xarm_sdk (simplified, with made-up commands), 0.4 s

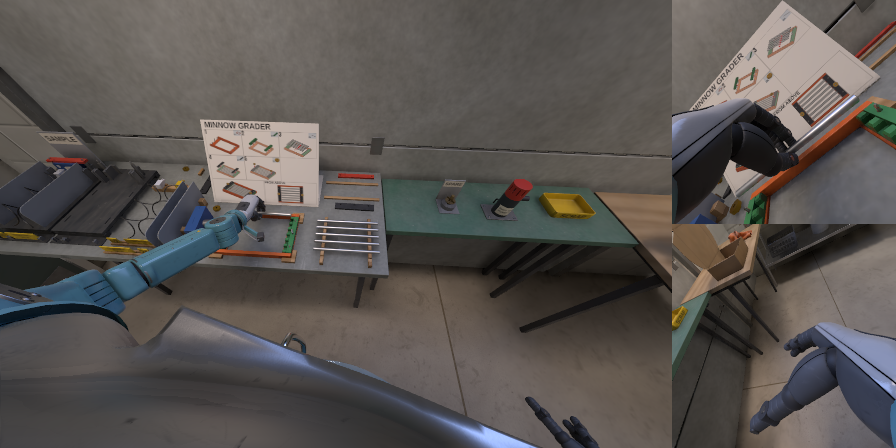R 212 -399 922, 84 22 -49, 0 -91 -42, 96, tips 15 -12 123, 21 106 124, 4 106 125. L 507 444 908, 43 11 -90, -87 -22 -44, 6, tips 15 -36 124, 24 -56 125, 6 -57 125. Base. Head 18 52. Camera 98 24 1511, 58 19 -79, 32 -95 0
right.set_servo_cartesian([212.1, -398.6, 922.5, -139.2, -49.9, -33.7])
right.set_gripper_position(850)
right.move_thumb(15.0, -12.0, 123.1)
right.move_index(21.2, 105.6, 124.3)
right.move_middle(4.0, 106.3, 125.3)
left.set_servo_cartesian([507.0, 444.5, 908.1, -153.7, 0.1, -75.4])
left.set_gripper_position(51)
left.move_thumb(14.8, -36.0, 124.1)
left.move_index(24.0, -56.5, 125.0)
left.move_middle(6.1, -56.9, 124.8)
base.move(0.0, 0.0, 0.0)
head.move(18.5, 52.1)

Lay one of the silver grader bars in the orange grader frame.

left.set_servo_cartesian([508.0, 442.9, 888.0, -154.1, -0.4, -75.0])
left.set_gripper_position(0)
left.move_thumb(16.2, -49.5, 119.7)
left.move_index(22.5, -49.2, 122.4)
left.move_middle(5.7, -50.3, 121.9)
base.move(0.2, 0.2, 0.0)
head.move(18.4, 52.1)
